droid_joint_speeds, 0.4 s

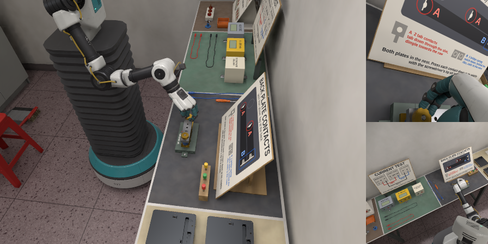R joints 20 14 91 -4 -77 28, 533 -364 89, 0 0 -100, 87 -49 0, 21, tips 15 29 124, 24 66 125, 6 65 125, -10 41 58, -21 40 53. Torso joints 394. Base. Camera 676 -1169 877, -14 69 -71, 99 15 -5

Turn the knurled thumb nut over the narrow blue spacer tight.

[0.52, -0.36, -0.91, -1.09, -0.69, 1.99, 0.93, -0.002, -0.008, 0.005, 0.001, 0.003, 0.003, 0.000, 0.007, 0.003, 0.000, 0.002, -0.002, -0.001, 0.002, -0.002, 0.000, 0.000, 0.000, 0.000]
